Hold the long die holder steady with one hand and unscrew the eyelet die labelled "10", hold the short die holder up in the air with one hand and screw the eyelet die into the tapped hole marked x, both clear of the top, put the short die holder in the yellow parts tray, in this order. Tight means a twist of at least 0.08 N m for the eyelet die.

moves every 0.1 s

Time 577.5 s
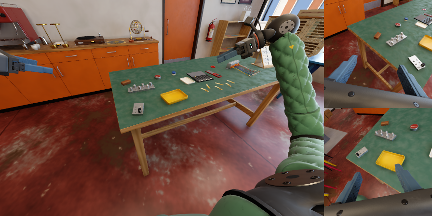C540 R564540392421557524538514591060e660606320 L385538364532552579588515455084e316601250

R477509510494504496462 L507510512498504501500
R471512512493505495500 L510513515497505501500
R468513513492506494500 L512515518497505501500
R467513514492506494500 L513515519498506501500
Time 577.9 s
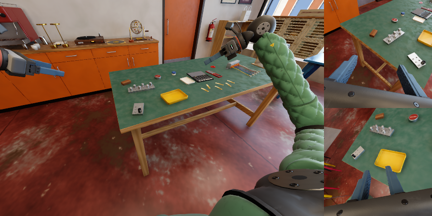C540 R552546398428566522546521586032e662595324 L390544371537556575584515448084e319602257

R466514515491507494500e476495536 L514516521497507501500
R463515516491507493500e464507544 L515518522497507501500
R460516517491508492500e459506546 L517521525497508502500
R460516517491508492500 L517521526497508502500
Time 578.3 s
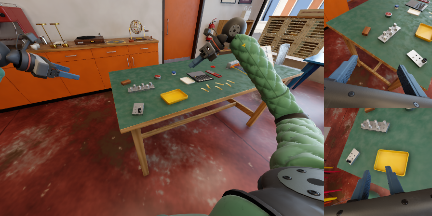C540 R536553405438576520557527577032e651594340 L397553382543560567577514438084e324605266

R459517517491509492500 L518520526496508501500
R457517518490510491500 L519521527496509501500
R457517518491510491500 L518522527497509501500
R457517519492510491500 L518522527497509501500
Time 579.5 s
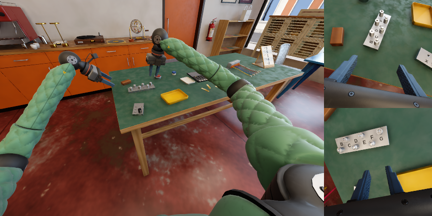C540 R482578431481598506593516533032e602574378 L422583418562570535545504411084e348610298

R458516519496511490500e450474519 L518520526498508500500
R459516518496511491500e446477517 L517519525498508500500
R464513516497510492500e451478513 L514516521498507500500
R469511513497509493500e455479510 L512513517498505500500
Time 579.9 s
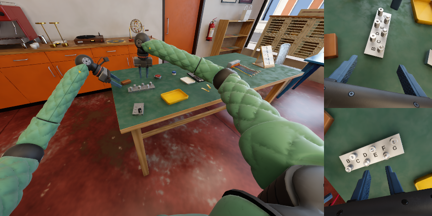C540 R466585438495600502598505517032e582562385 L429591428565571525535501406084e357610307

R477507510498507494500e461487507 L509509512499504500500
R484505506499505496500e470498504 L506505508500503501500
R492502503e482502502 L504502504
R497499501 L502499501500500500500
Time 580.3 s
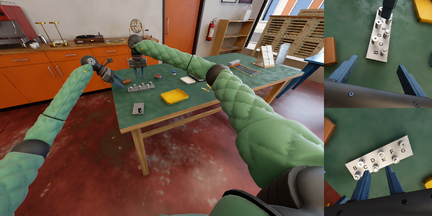C540 R460587441500600500599500511032e572558387 L431594432566572522531500405084e361609311

R500498499
hold
hold
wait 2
R501498498 L500497498
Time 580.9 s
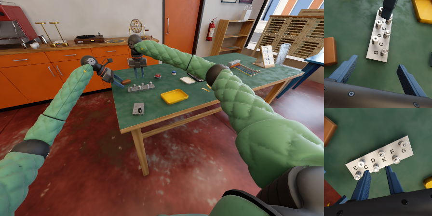C540 R460587441500600500599500511032e572558387 L431594432566572522531500405084e361609311

R501497498
hold
hold
hold
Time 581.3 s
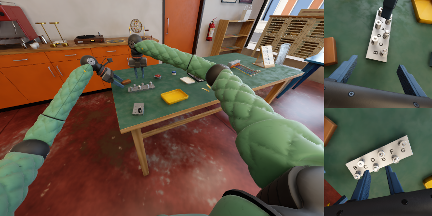C540 R460587441500600500599500511032e572558387 L431593431566572522531500405084e361609311

R501500499500505500500 L503501500
R503501499500512500500 L506503501500500501500
R506502499500520500500 L509507502
R508503499500528500500 L511509502500500501500
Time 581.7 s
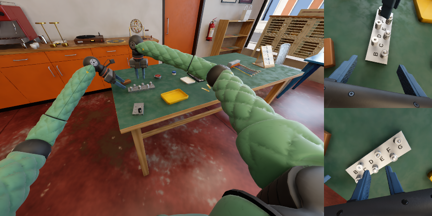C540 R462588441500600500599500489032e573559387 L434596432565573522531500405084e362609312

R510505499500536500500e501504500 L512512503500500501500
R511506499500542500500e507495499 L513513504500500502500
R512506499500545500500e507496499 L513514503
R512505499500544500500e505503499 L512513502499500501500
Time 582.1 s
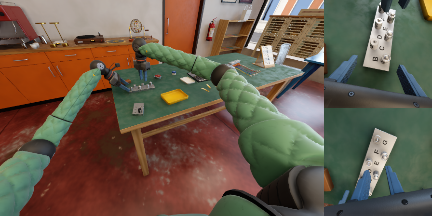C540 R467591441500600500574500432032e578557386 L439603434564574521531500405084e365611313

R511507499500544500500e503510499 L508511502
R511507499500543500500e503510499 L506509501
R510505499500539500500e502509499 L504506500
R509504498500533500500 L503504500
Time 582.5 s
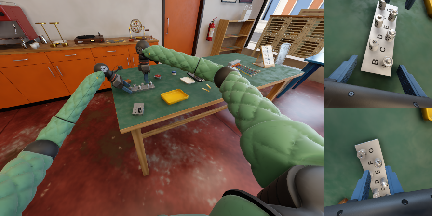C540 R471594441500600500522500402032e582560385 L441607435564574521531500405084e367613313

R506502498500524500500 L501501500
R503501499500515500500 L500501499
R501500499500507500500
R500499499500502500500
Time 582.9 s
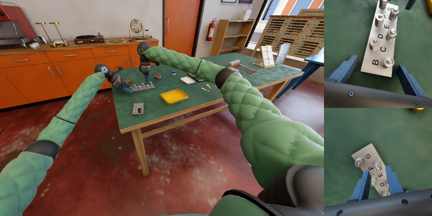C540 R473596441500600500503500400032e584561384 L442608435564574521531500405084e367614313

L500498499
R500498499
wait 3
R499498498 L499498498
hold
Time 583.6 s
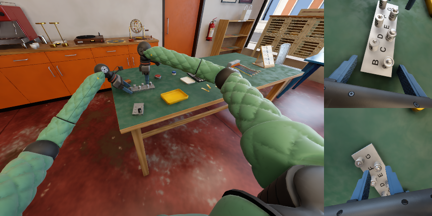C540 R473596441500600500503500400032e584561384 L442608435564574521531500405084e367614313

hold
R499498499
hold
R499499499 L500498499500500500460
R500501499 L499498499500500500460
R500504499 L499498499501500500460
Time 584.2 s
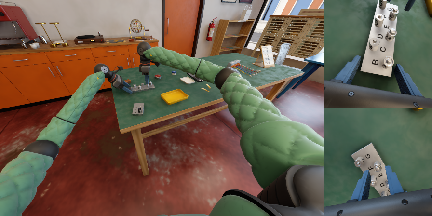C540 R472596441500600500503500400032e584561384 L441608435564574521531500405062e367613313

R500506499 L500498499501500500460
R499509499 L500498499500500500490
R499511499 L500498499500500500490
R500512499 L500498499500500500490
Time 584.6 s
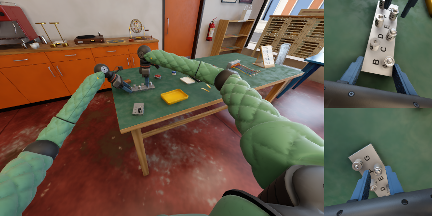C540 R472601441500600500503500400032e584563384 L441608435564574521531500405060e367613313

R500511499
R500508499
R499505499
R500502499
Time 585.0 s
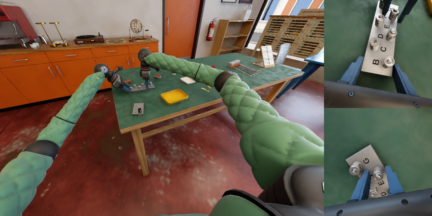C540 R472605441500600500503500400032e584566384 L441608435563574521531500405060e367613313

hold
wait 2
R500498498500500500468
hold
hold
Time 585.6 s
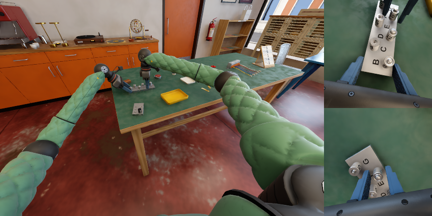C540 R473605441500600500503500400024e585566384 L441608435563574521531500405060e367613313

R500499499500496500500
R500499499500477500500
R500499499500456500500
R500499499500446500500
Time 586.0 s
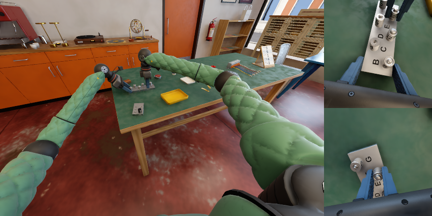C540 R473605441500600500534500406018e585565384 L441608435563574521532500405060e367613313

R500499499500443500500
R500499498500443500500
R500499498500443500500
R500499498500445500500
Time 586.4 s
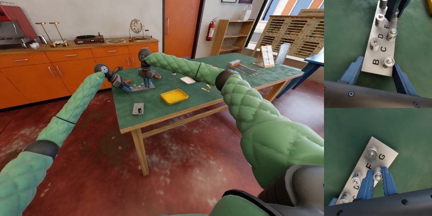C540 R473605441500600500593500464018e585563384 L441608435563574521531500405060e367613313

R500499499500444500500
R500499499500444500500
R500499499500444500500
R500499499500444500500
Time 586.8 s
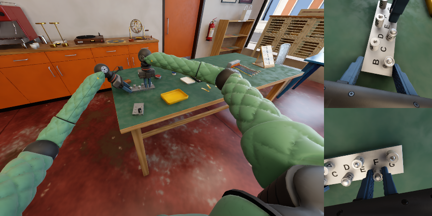C540 R473605441500600500589500545018e585562384 L441608435563574521532500405060e367613313

R500499499500445500500
R500499499500444500500
R500499498500444500500
R500499498500444500500
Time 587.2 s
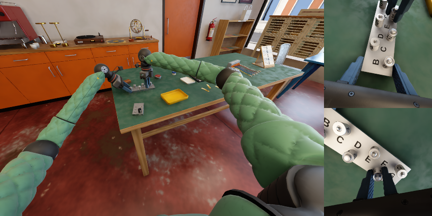C540 R473605441500600500527500596018e585561384 L441608435563574521532500405060e367613313

R500499499500443500500
R500499499500443500500e493496502
R500499499500444500500
R500499499500445500500
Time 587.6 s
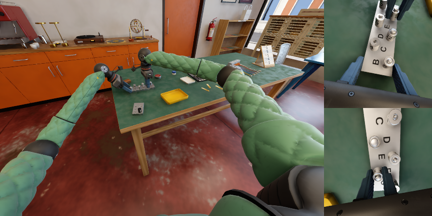C540 R473604441500600500446500584018e586558384 L441607435563574521532500405060e367613313

R500499499500445500500
R500499499500444500500
R500499499500443500500
R500499499500444500500
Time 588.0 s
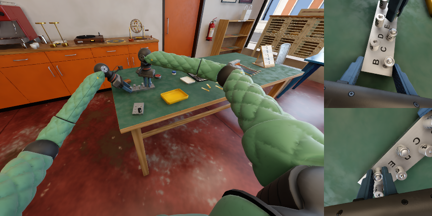C540 R473604441500600500401500517018e586557384 L441607435563574521532500405060e367613313

R500499499500443500500
R500499499500444500500
R500499499500448500500
R500499499500466500500
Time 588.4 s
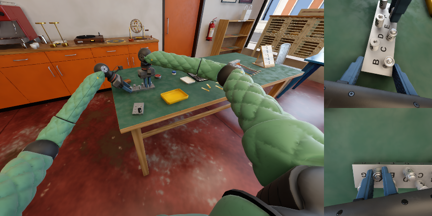C540 R473604441500600500421500439018e586557384 L441607435563574521532500405060e367613313

R500499499500488500500
hold
hold
R500499498500501500510
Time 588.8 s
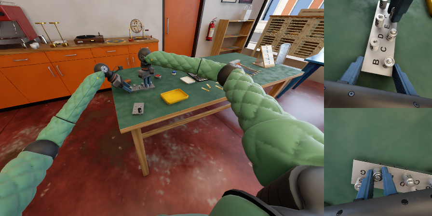C540 R473604441500600500428500431018e586557384 L441607435563574521532500405060e367613313

R500499498500505500508
R500499498500524500500
R500498499500544500500
R499498499500553500500
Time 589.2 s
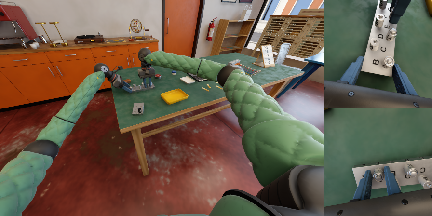C540 R473604441500600500405500468026e586557384 L441607435563574521531500405060e367613313

R499498499500554500500
R500498499500556500500e491504502
R500498498500555500500
R500498498500556500500
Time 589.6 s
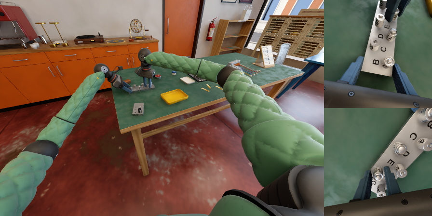C540 R473605441500600500412500547026e586558384 L441607435563574521531500405060e367613313

R500499499500556500500
R499498499500556500500
R499498499500556500500
R500498499500556500500
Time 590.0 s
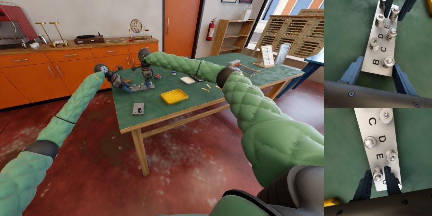C540 R473605441500600499477501597026e585560384 L441607435563574521531500405060e367613313

R500498499501555500500e494503501
R499498499501554499500
R499498499500554500500
R500499498500555500500
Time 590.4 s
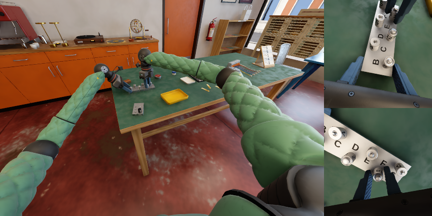C540 R473605441500600500555500584026e585560384 L441607435563574521532500405060e367613313

R500499498500556500500
R499498499500555500500
R500498499500556500500
R500499498500555500500
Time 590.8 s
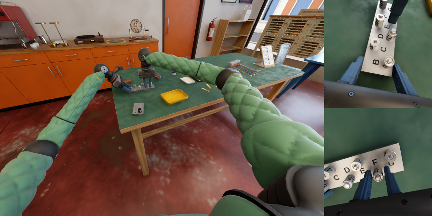C540 R473605441500600500599500516026e585562384 L441607435563574521532500405060e367613313

R500499498500555499500
R500498499500554499500
R499497499500556500500e493503501
R500498499501556500500
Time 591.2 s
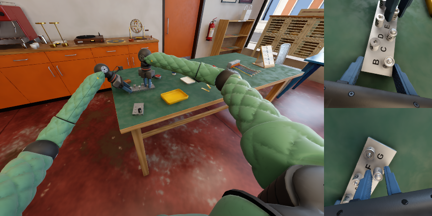C540 R473605441500600499585500447026e585563384 L441607435563574521532500405060e367613313

R500498499501555500500
R500499499500554500500
R499499499499551500500
R499499499500532500500
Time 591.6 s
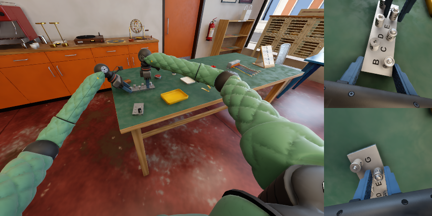C540 R473605441500600500520500402026e585565384 L441608435563574521531500405060e367613313

R500498498500511500500
hold
R500498499
R499498499500500500474
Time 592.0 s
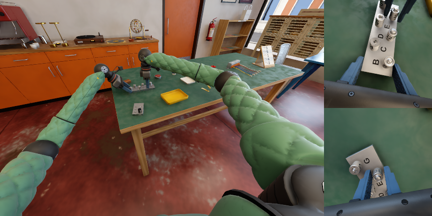C540 R473605441500600500510500401026e585565384 L441608435563574521532500405060e367613313

hold
R500498499
hold
R500498499500496500500
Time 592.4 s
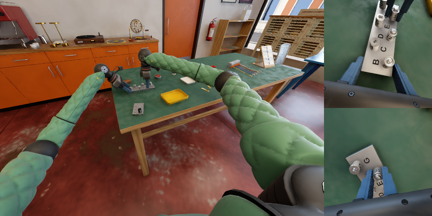C540 R473605441500600499511499401018e585565384 L441608435563574521532500405060e367613313

R500498499500477500500
R500498499501456500500
R500498499501446500500
R500498499500444500500
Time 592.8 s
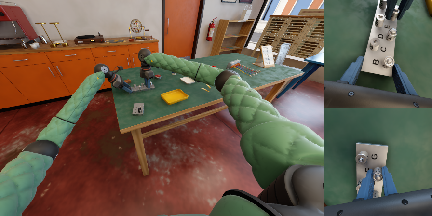C540 R473605441500600500568500426018e585564384 L441608435563574521532500405060e367613313

R500498499500446500500
R500498499501445500500
R500498499500445500500
R500498499500445500500
